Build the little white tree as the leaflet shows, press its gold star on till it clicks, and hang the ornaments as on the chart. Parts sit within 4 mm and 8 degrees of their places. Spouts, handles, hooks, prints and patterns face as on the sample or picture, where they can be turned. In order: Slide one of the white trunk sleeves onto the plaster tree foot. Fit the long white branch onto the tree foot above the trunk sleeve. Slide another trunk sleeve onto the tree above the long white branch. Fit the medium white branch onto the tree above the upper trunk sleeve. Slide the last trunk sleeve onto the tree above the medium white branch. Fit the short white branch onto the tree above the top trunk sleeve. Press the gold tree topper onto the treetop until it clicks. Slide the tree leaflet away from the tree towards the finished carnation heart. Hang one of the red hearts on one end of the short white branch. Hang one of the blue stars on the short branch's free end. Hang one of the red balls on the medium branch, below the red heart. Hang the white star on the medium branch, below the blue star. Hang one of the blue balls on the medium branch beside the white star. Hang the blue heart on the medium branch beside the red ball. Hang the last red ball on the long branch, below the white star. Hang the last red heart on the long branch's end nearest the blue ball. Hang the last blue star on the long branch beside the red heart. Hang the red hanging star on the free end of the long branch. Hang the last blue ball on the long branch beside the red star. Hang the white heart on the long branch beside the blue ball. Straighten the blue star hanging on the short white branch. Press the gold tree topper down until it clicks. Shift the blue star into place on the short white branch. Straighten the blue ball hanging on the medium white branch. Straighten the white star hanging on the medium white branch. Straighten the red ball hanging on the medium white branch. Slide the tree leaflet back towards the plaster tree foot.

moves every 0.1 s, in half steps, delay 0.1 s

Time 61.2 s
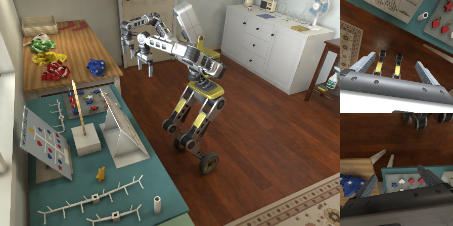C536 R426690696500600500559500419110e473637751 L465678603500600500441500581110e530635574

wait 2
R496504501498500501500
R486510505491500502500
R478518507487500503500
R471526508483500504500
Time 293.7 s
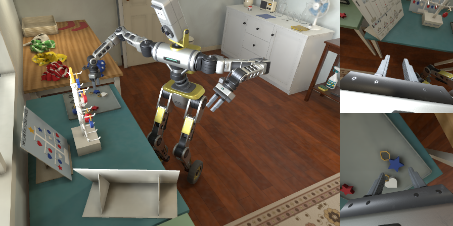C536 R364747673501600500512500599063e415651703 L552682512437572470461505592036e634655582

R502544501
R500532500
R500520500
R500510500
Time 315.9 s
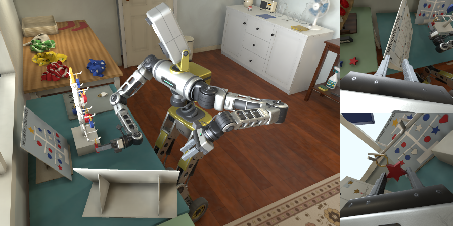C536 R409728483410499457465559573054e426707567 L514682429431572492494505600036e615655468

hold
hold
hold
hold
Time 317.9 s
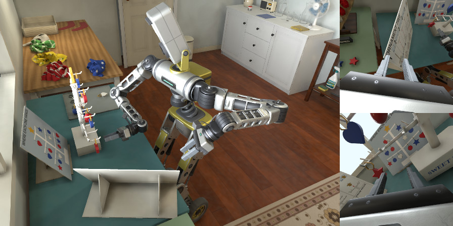C536 R414730509411509456465547581056e422706589 L514682429431572492494505600036e615654468

R454512612517498499500
R450512611517496499500
R446510610515496498500
R444512609515498498500
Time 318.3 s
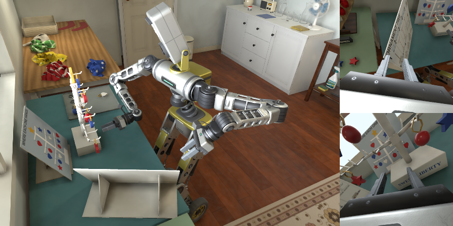C536 R404733533412517456464537586056e419694613 L514682429431572492494505600036e615654468

R443512607515498498500
R441514606515496498500
R439514605515496498500
R437514605515496498500
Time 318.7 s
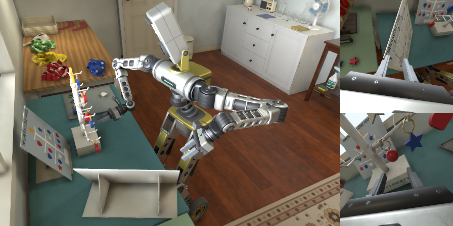C536 R392735556413523456462528588056e422676632 L514682429431572492494505600036e615654468

R436514602515496498500
R434514600516496496500
R432516599518496497500
R429518596518494497500
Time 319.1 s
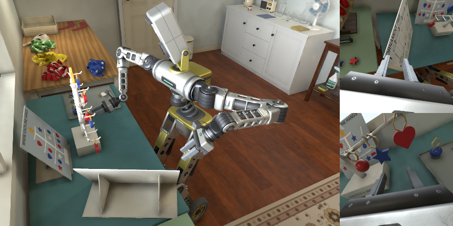C536 R378739578415530456460518590056e428662642 L514682429431572492494505600036e615654468

R428520594518492497500
R427522588519492497500
R432522580519494497500
R446518558515496498500
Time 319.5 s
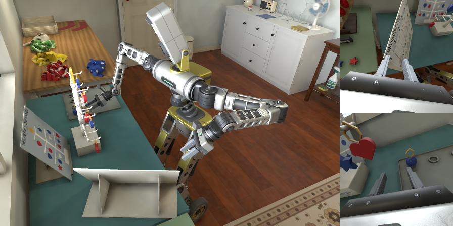C536 R363743598419538456455507589056e431657644 L514682429431572492494505600036e615654468

R465512534511496499500
R484506514
R495502505
hold
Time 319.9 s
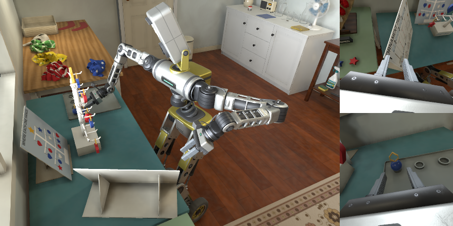C536 R355746607420542457452500588056e430659644 L514682429431572492494505600036e615654468

hold
R495504495500504500500
R486508490500508500500
R472514480500514500500
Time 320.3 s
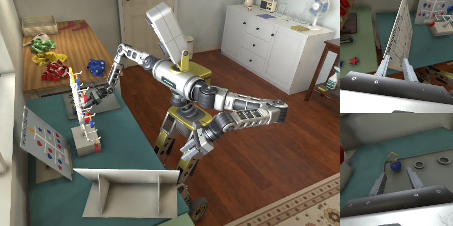C536 R354746606419542458454500589056e430659643 L514682429431572492494505600036e615654468

R463520477500518500500
R459524476501518498500
R458522478502514499500
R463518483502508501500e477526473
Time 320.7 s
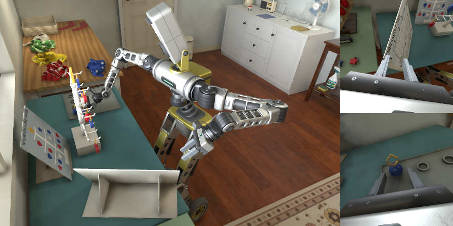C536 R346751602415543468465500594056e426665640 L514682429431572492494505600036e615654468

R472516490
R481506493
R492504498
R498502499
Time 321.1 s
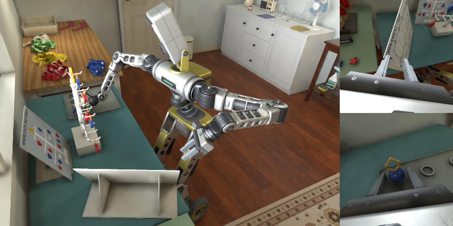C536 R341753599415543470467500594056e423669635 L514682429431572492494505600036e615655468

R500500500500500500496
R500500500
R499500502500500500496
hold
